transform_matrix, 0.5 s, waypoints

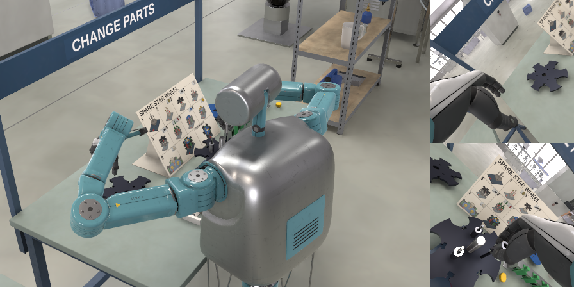R 505 -340 177, 0 0 -100, 96 27 0, 11, tips 15 33 124, 21 58 125, 4 61 125. L 400 303 346, 1 0 -100, -100 0 -1, 60, tips 15 -9 124, 21 -85 125, 4 -84 125. Base. Camera -854 1069 1348, 60 -59 -54, -70 -72 1
right matrix: -0.266 0.964 -0.003 0.505 0.964 0.266 0.003 -0.340 0.004 -0.003 -1.000 0.177; gripper: 0.011; thumb: 0.015 0.033 0.124; index: 0.021 0.058 0.125; middle: 0.004 0.061 0.125
left matrix: 0.003 -1.000 0.006 0.400 -1.000 -0.003 0.002 0.303 -0.002 -0.006 -1.000 0.346; gripper: 0.060; thumb: 0.015 -0.009 0.124; index: 0.021 -0.085 0.125; middle: 0.004 -0.084 0.125
base: 0.000 0.000 0.000

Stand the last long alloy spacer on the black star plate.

right matrix: -0.266 0.964 -0.003 0.506 0.964 0.266 0.003 -0.343 0.004 -0.003 -1.000 0.172; gripper: 0.000; thumb: 0.015 0.042 0.121; index: 0.020 0.052 0.123; middle: 0.004 0.056 0.123
left gripper: 0.061; middle: 0.004 -0.085 0.125
